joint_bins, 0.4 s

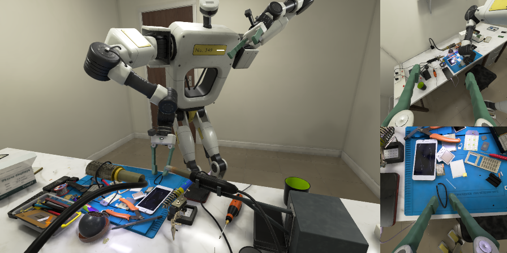R joints 103 51 -125 123 -66 -56 25, 417 -421 26, 34 -30 -89, -66 -75 0, 30. L joints 167 39 -117 144 -17 -12 -73, 417 -8 518, 33 -80 -50, -92 -16 -36, 124. Torso joints 462. Camera 1110 -611 441, -86 42 -30, 45 89 -3

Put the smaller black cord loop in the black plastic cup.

123 128 128 122 139 126 118 62 128 127 128 127 128 128 128 255 128
